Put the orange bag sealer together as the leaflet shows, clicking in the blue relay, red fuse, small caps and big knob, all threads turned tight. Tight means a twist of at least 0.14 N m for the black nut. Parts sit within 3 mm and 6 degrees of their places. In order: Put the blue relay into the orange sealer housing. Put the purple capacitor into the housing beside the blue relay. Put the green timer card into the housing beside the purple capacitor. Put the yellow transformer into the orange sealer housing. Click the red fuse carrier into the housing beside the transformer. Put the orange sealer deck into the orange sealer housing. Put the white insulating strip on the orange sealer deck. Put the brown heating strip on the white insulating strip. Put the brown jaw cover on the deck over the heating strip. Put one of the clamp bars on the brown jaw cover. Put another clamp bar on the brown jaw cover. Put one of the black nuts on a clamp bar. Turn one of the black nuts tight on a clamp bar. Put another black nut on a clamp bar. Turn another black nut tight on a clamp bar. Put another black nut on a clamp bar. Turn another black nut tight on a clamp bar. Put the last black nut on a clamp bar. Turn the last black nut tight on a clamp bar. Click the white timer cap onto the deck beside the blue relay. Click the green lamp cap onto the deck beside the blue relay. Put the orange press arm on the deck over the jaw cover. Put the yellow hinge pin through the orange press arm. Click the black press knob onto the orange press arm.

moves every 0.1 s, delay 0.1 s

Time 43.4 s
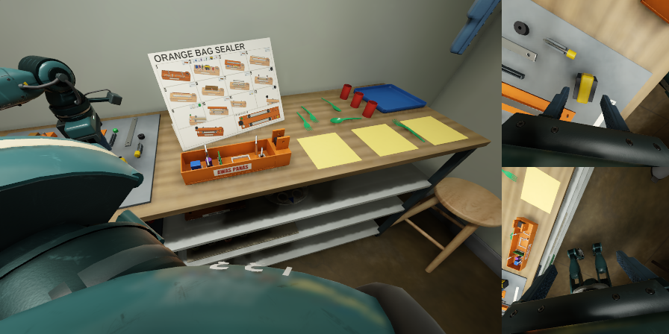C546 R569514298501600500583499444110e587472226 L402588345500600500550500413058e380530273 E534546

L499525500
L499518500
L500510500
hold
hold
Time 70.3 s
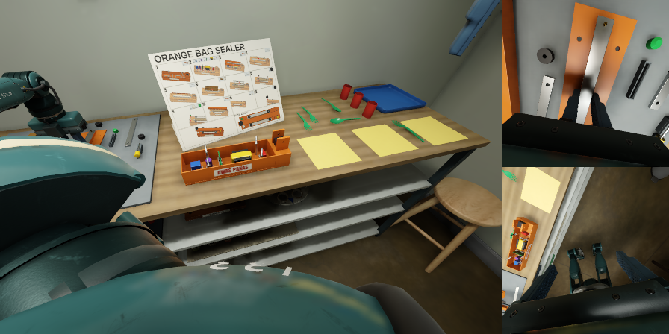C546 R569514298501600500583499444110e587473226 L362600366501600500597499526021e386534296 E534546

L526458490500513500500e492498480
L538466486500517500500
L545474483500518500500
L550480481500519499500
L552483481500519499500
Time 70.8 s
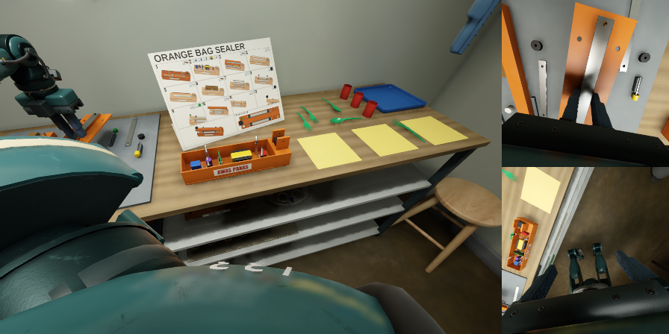C546 R568514298501600500583499444110e587472226 L376581361500600500600500504021e382531286 E534546

L553486483499519499500e498500492
L554488484499519499500e499503497
L556492485500519499500e500503501
L556495486500519500500e501501505
L557497488499520500500e503502513
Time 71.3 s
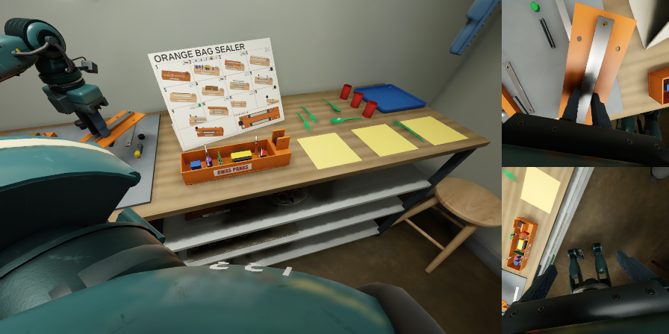C546 R568514298501600500583499444110e587473226 L403575352500600501595500470021e381531281 E534546

L557499489499520499500e505503519
L557499491499519499500e507503524
L557499493500519499500e510504530
L558499496500519499500
L557499498500519499500
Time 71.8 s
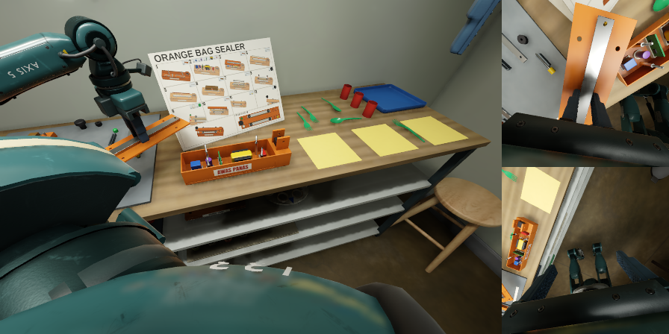C546 R568514298501600500583499444110e587472226 L433574347500600500579500439021e384532291 E534546

L556499500499519500500
L556499502499519500500
L557498506500519500500
L556499508500519499500
L554501511500518499500
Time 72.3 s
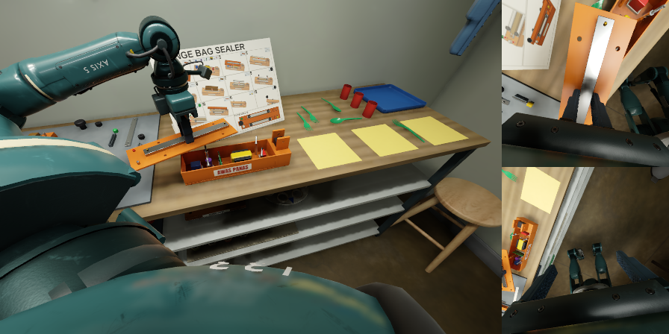C546 R569514298501600500583499444110e587472226 L463574348500600499553499415021e398536315 E534546

L549503512501517500500
L537508510501514500500
L523512507500510500500
L510509504500505499500
hold
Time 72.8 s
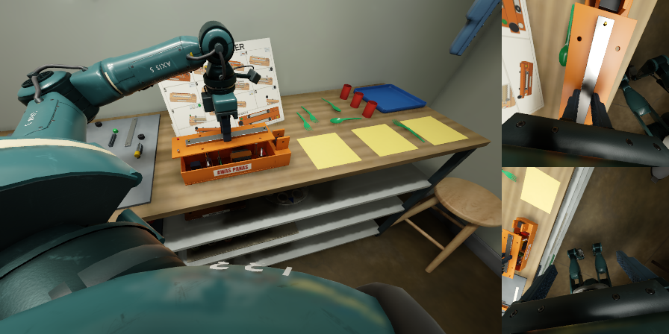C546 R568514298501600500583499444110e587472226 L485577353500600499528499404021e415539330 E534546

hold
hold
L500506499
L500511499
L499509499500500501500
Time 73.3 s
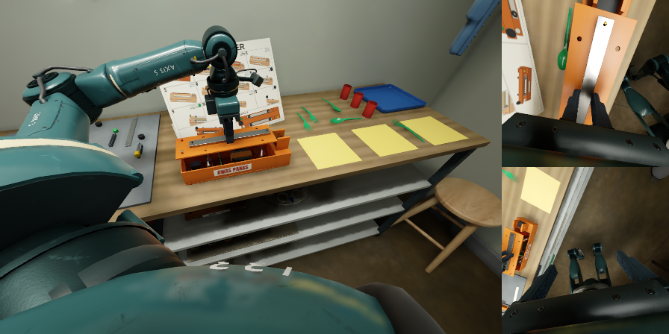C546 R568514298501600500583499444110e587473226 L486579353501600500526499403021e416540330 E534546

hold
hold
hold
hold
L501500499501500500500
L501501499
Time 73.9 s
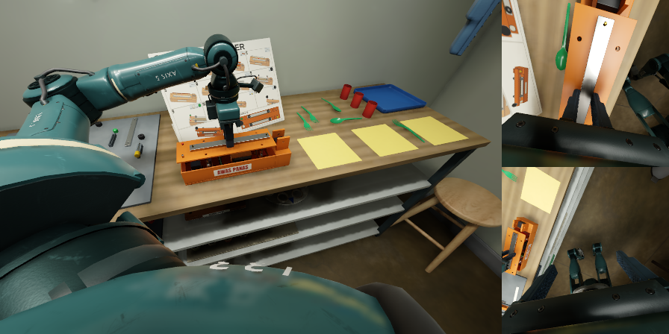C546 R569514298501600500583499444110e587473226 L486581353500600500526500403021e415541330 E534546

L500502499
L500502500
L500503500
L500504500
L500505500
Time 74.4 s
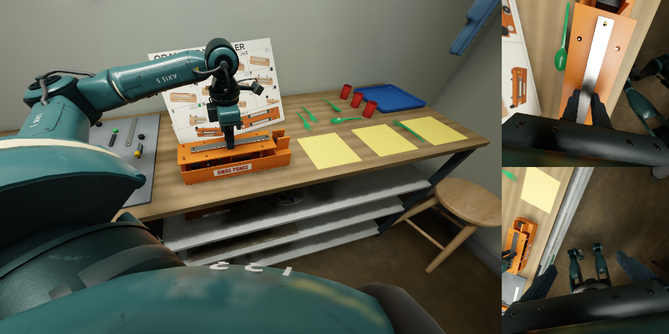C546 R569514298501600500583499444110e587473226 L486583353500600500526500403021e415541330 E534546

L500505500
L500505500
L500504500
L500504499
L500504500
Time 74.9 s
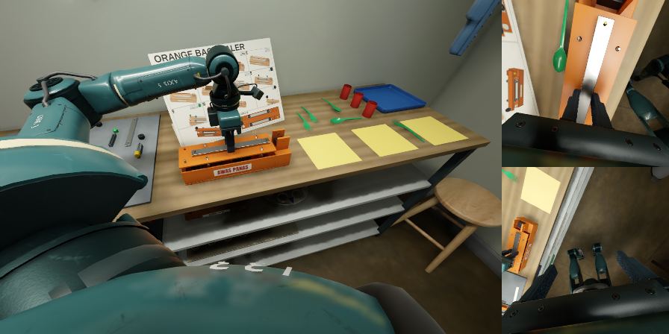C546 R568514298501600500583499444110e587473226 L486586353500600500526500403021e415542329 E534546

L500504500
L500504500
L500504500
L500504500
L500504500
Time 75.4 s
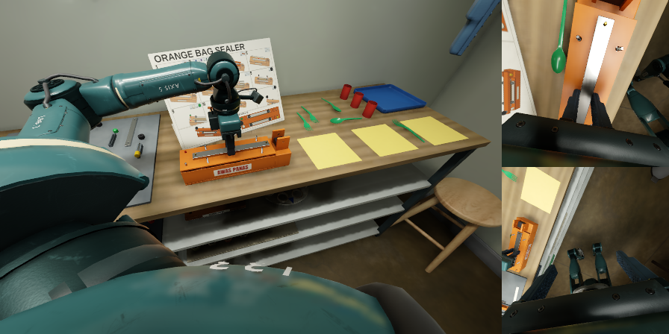C546 R568514298501600500583499444110e587473226 L486589353500600500526500403021e415542329 E534546

L500505500
L500505500
L500499500
hold
hold
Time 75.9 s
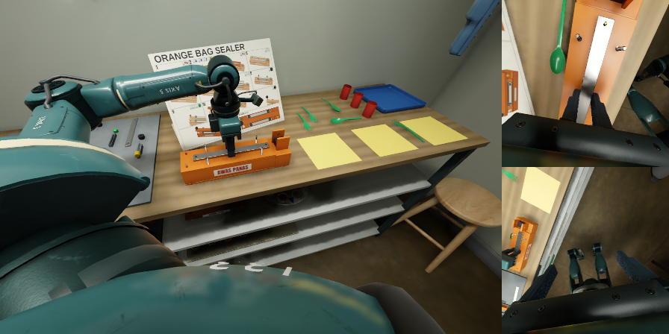C546 R568514298501600500583499444110e587472226 L486590353500600500526500403021e415543329 E534546

hold
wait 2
L500500500500500500510
L500500499500500500508
hold
L500500500
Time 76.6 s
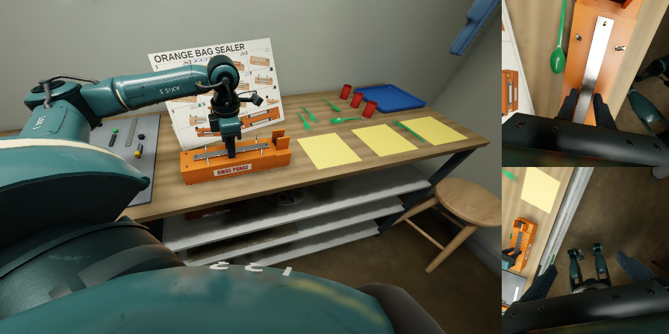C546 R569514298501600500583499444110e587473226 L486590353500600500526500403029e415543329 E534546

hold
hold
L499484499
L495470498
L479471493
L462481487500499500503
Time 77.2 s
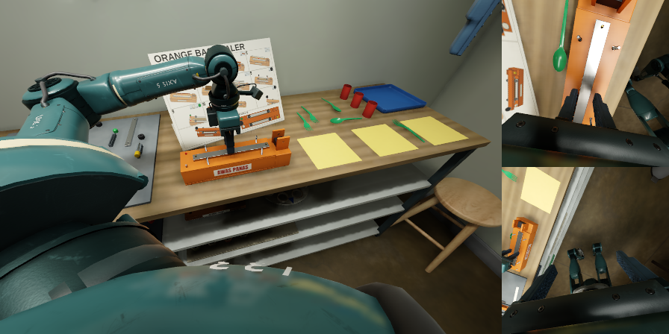C546 R568514298501600500583499444110e587473226 L486586352500600500526500403029e414541329 E534546

L452491483
L450497481
L449501481
L450501481
L449502481499499500500
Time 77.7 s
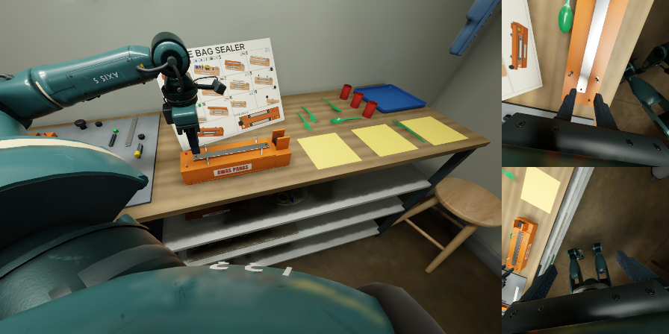C546 R569514298501600500583499444110e587473226 L462579344500600501527501404032e394535311 E534546

L450502481e474487445
L449503482e479492444
L450505482
L450507482500499501500
L450508482
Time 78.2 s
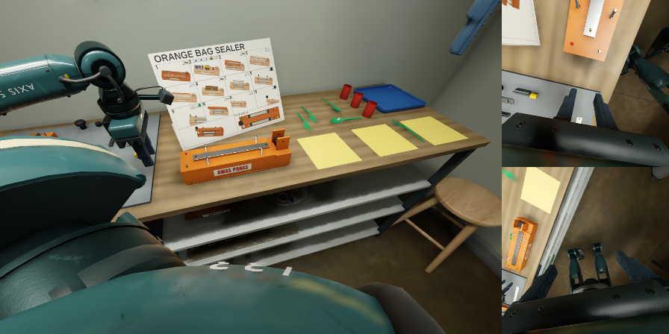C546 R568514298501600500583499444110e587473226 L435581334501600501528500404032e381529281 E534546

L450509482
L451510482499499500500e500499453
L451510482e503501459
L451510483e504501461
L451509483e505501465
